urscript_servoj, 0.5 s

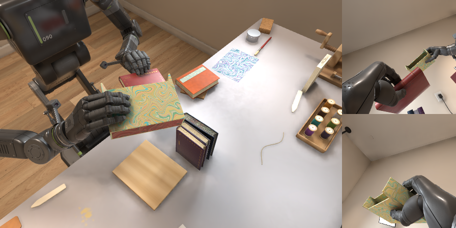R joints 70 43 -64 84 -140 -29 -130, 621 -101 1187, 50 86 -10, 20 -1 98, 33, tips 15 21 124, 21 69 126, 4 69 125, -12 69 122, -27 68 109. L joints -1 31 -33 129 -103 -28 120, 424 93 1019, 92 -37 -11, -13 -2 -99, 13, tips 18 -35 124, 18 -64 126, 4 -62 125, -12 -60 120, -28 -57 108. Torso joints 282. Camera 936 -276 1608, -42 44 -80, 73 69 0
servoj([1.2192, 0.7551, -1.1233, 1.4578, -2.4427, -0.5022, -2.2691]) # right
rq_move(167) # right
set_thumb([0.015, 0.021, 0.124]) # right
set_index([0.021, 0.069, 0.126]) # right
set_middle([0.004, 0.069, 0.125]) # right
set_ring([-0.012, 0.069, 0.122]) # right
set_little([-0.027, 0.068, 0.109]) # right
servoj([-0.0229, 0.5340, -0.5685, 2.2430, -1.7895, -0.4828, 2.1009]) # left
rq_move(221) # left
set_thumb([0.018, -0.035, 0.124]) # left
set_index([0.018, -0.064, 0.126]) # left
set_middle([0.004, -0.062, 0.125]) # left
set_ring([-0.012, -0.060, 0.120]) # left
set_little([-0.028, -0.057, 0.108]) # left
set_torso([0.282])

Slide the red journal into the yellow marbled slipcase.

servoj([1.1402, 0.7783, -1.1516, 1.4475, -2.4604, -0.5669, -2.2812]) # right
rq_move(208) # right
set_thumb([0.014, 0.062, 0.108]) # right
set_index([0.020, 0.048, 0.120]) # right
set_middle([0.004, 0.060, 0.122]) # right
set_ring([-0.012, 0.064, 0.121]) # right
set_little([-0.028, 0.064, 0.108]) # right
servoj([0.3882, 0.6116, -0.6596, 2.3177, -0.9131, -0.4220, 1.6257]) # left
rq_move(255) # left
set_thumb([0.018, -0.070, 0.105]) # left
set_index([0.020, -0.043, 0.118]) # left
set_middle([0.005, -0.051, 0.121]) # left
set_ring([-0.013, -0.057, 0.120]) # left
set_little([-0.026, -0.057, 0.109]) # left
